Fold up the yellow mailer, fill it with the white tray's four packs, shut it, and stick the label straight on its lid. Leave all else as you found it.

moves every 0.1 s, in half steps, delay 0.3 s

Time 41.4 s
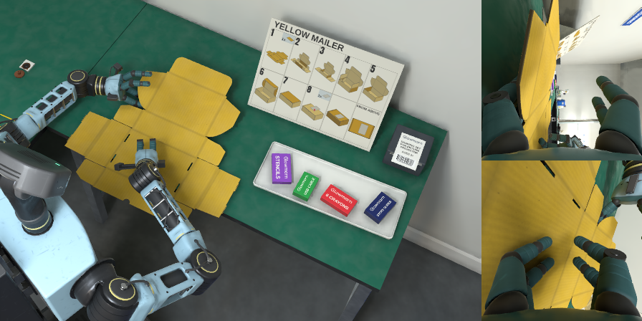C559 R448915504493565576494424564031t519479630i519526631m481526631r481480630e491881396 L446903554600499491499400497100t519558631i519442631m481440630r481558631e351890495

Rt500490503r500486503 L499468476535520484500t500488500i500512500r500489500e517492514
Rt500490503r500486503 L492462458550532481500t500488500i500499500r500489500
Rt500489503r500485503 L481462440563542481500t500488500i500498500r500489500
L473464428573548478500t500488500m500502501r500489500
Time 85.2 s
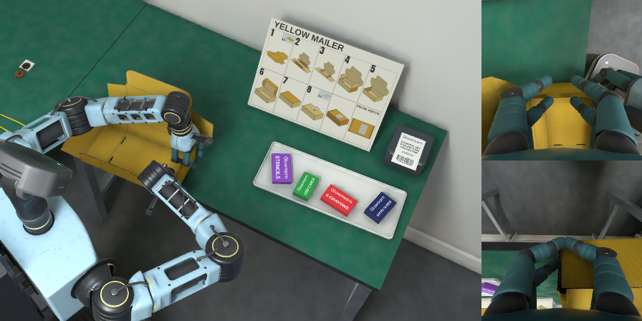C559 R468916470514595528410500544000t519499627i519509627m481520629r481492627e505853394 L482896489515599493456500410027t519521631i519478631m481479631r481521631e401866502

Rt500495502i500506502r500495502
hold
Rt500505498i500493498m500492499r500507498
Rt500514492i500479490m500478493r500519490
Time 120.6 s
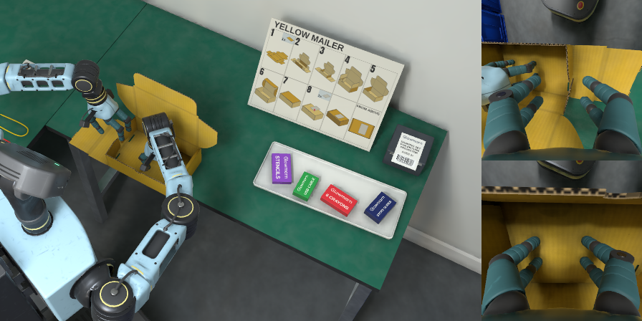C559 R459919494500600500411499546059t519461630i519536631m481537631r481460630e479854420 L425893510523597488415526546060t518538631i519462631m481462631r481538631e337846510

hold
L501500498e503510500
Le506524499
Le508536499
Le510548497
Le511552496
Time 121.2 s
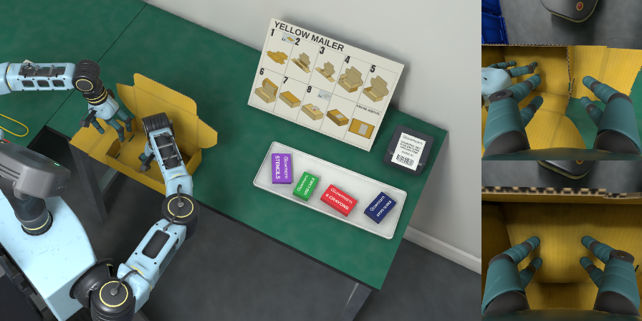C559 R459919494500600500411499546059t519461630i519536631m481537631r481461630e479854420 L425893510523597488415526547060t518538631i519462631m481462631r481538631e337847510

Le511562493
Le517570491
Le526584487
Le533596480
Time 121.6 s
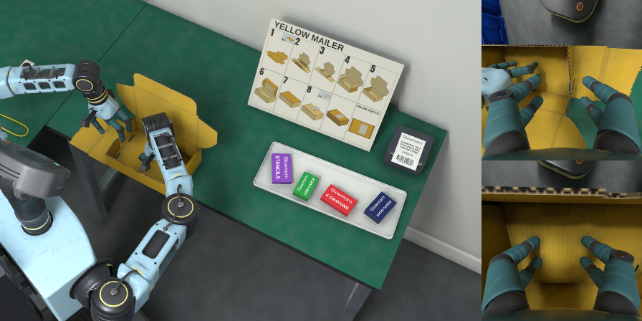C559 R459919494500600500411499546059t519461630i519536631m481537631r481460630e479854420 L425893510523597488415526547060t518538631i519462631m481462631r481538631e338854510

Le547608473
Le545596472
hold
hold
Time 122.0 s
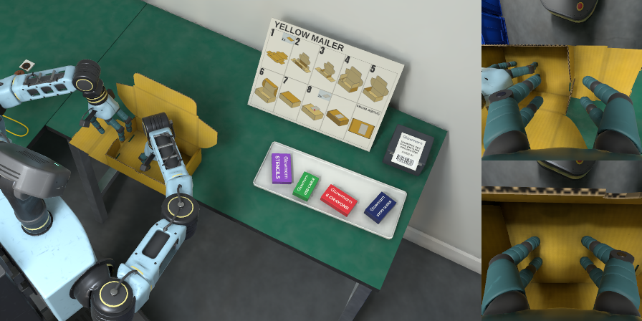C559 R459919494499600500411499546059t519461630i519536631m481537631r481460630e479854420 L425893510523597488416526547060t518538631i519462631m481462631r481538631e342868507

hold
hold
hold
L474504497494492488500e438482485
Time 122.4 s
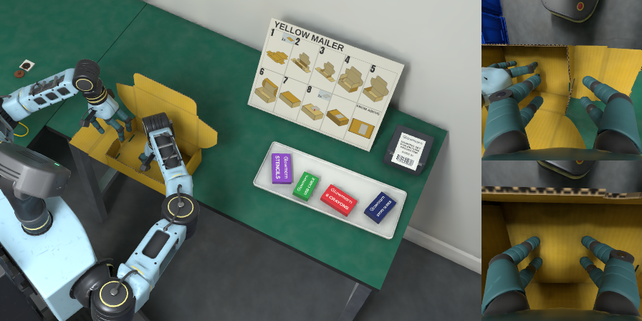C559 R459919494500600500411499546059t519461630i519536631m481537631r481460630e479854420 L425893510523597488415526547060t518538631i519462631m481462631r481538631e346875505

L452508493487486474500e386470461
L435510489484480462500e362490427
L424512486482478455500e381540383
L401526481479470443500e404608302
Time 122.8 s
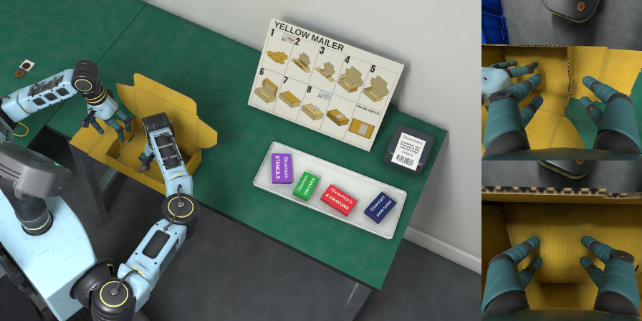C559 R459919494499600500411499546059t519461630i519536631m481538631r481461630e478854420 L423894509528595487415531543060t518538631i519462631m481462631r481538631e340874503

L369546479478460431500
L339570475477450423500
L330588471481446424500
L366602476487454436500
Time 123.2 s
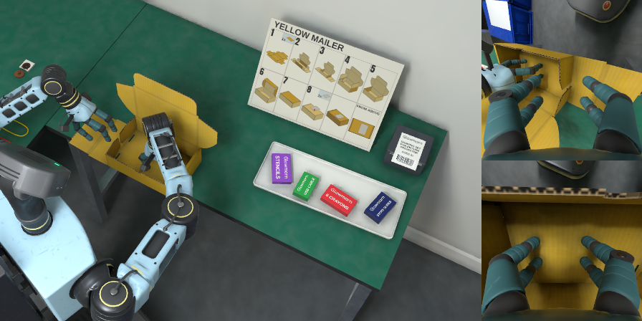C559 R459919494499600500411499546059t519461630i519536631m481537631r481460630e479854420 L411896506557580481425560528060t518538631i519462631m481462631r481538631e323886479

L418606484493466451500
L475592503496480466500
L511568519497490475500
L527530527498500483500
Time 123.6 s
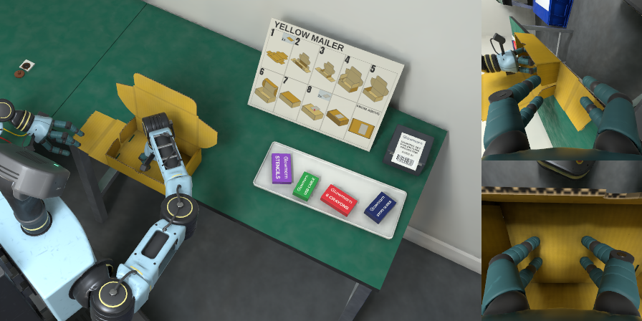C559 R459919494500600500411499546059t518461630i519536631m481538631r481460630e478854420 L390908504585552493448585506060t518538631i519462631m481462631r481538631e325896435

L531496529499508489500
L521462522499520492500
L513436513499534492500
L505426507497558490500
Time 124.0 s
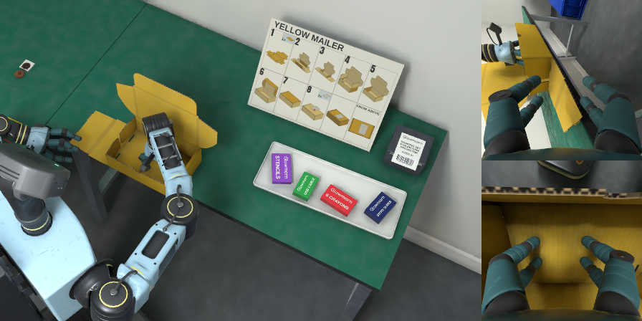C559 R459919494500600500411499546059t518461630i519536631m481538631r481460630e478854420 L392915508591541493459591503060t518538631i519462631m481462631r481538631e330899435

L507424508497578490500r500499500e464468660
L520432526497576490500e463446677
L541438548496558492500e478440671
L562444569496530492500r500497500e508450646
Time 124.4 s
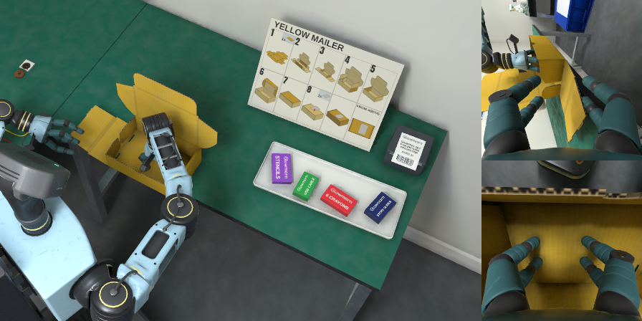C559 R459919494500600500411499546059t518461630i519536631m481538631r481460630e478854420 L394906508588537471465593511060t518538631i519462631m481462631r481540631e327898451

L579444577495510491500e531468619
L588438559493496487500
L595430529489488479500r500497500
L602432493485486473500r500496500
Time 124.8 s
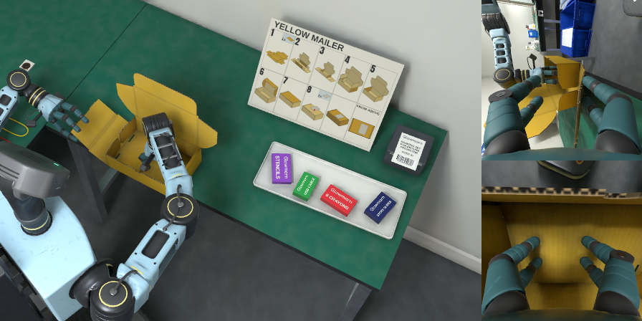C559 R459919494499600500411499546059t518461630i519536631m481537631r481460630e479854420 L401897516580532449473595517060t518538631i519462631m481462631r481539631e326890475

L607440467483488469500
L600460457483494469500
L586480458485496470500
L549516473487498474500
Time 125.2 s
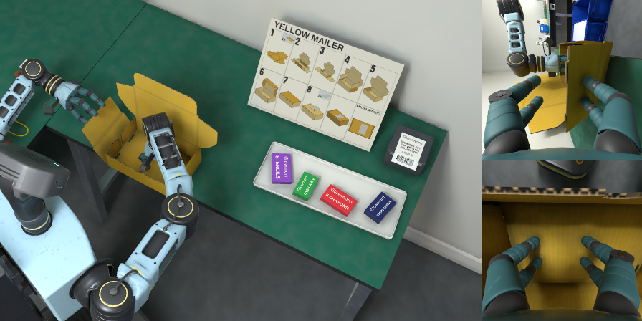C559 R459919494500600500411499546059t518461630i519536631m481537631r481460630e479854420 L416887519585520452483598510060t518538631i519462631m481462631r481538631e332892480

L512550491490498480500
L490576503495498491500r500500499
L485586506500498503500r500502500e500506487
L497568500515500530500e477484510
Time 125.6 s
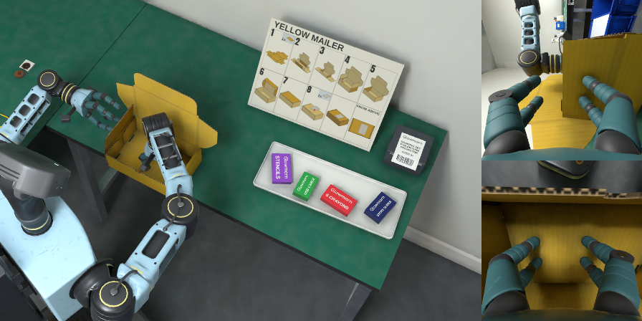C559 R459919494499600500411499546059t518461630i519536631m481538631r481460630e479854420 L425887514587504452496600502059t518537631i519462631m481462631r481536631e338898476

L512544491531500558500t501501500
L524524486545500581500
L532516482551500596500i500508500m500508500r500501500
L535514482553500600500t500496500i500510501m500510501r500493500
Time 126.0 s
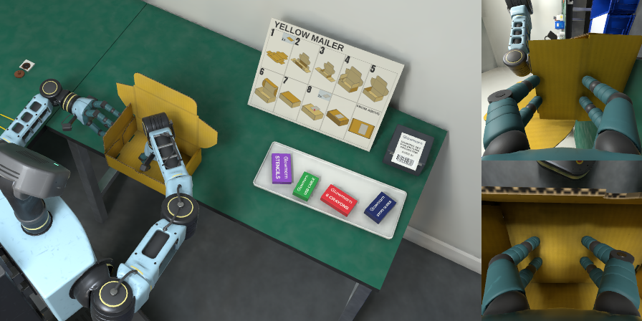C559 R459919494500600500411499546059t518461630i519536631m481538631r481460630e479854420 L424897515587514452488599507067t518538631i519455631m481455631r481537631e337897476

L535516482555500602500t500488499i500522500m500522500r500482498
L532522482556500600500t500481497i500534497m500534497r500472494e548406617
L527524485556498600500t500504500i500506500m500507500r500505500e592436603
L526528487557498599500t499510501r500510501e630464584
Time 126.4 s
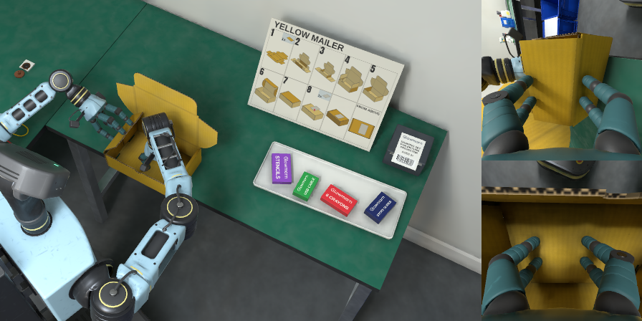C559 R459919494500600500411499546059t518461630i519536631m481538631r481460630e478854420 L429900512566565462443576531062t519534631i519456631m481455631r481533631e332884491

L526530487556498597500t499513501i500487501m500489501r500514501e648472571
L519522495544498573500t500506500i500490500m500491500r500511500e621474550
L508508499531498545500t500501500i500493500m500494500r500503500
Lt500498500r500499500
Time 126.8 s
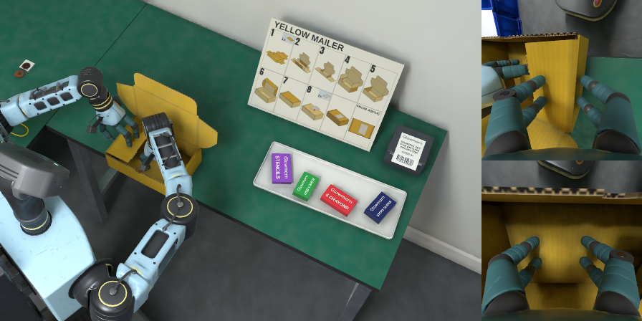C559 R459919494499600500411499546059t519461630i519536631m481537631r481460630e479854420 L432906510522596486415526546057t518538631i519465631m481464631r481537631e348876505

L500500500507500508500t500498500r500497500
Li500499500
Li500501500m500501500r500498500
hold
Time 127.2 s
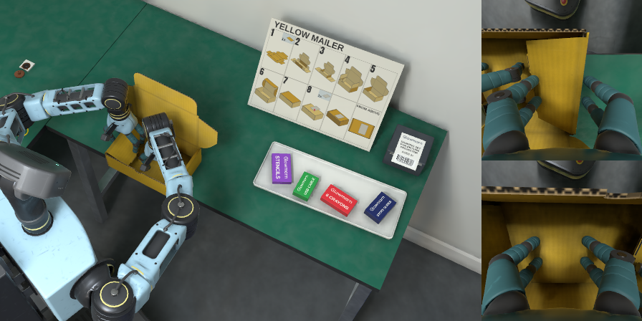C559 R459919494499600500411499546059t519461630i519537631m481538631r481461630e479854420 L432907510503600499412503548064t518539631i519459631m481459631r481540631e357874508

Lt500495500i500504500m500504500r500495500
L500508500500500503500i500505500m500505500r500495500
L500516500503500505500t500495500i500505500m500505500r500495500e505494504
L497522500t500499500i500505500m500505500r500495500e501490506
L496524502503500505500i500505500m500505500r500499500e495488506
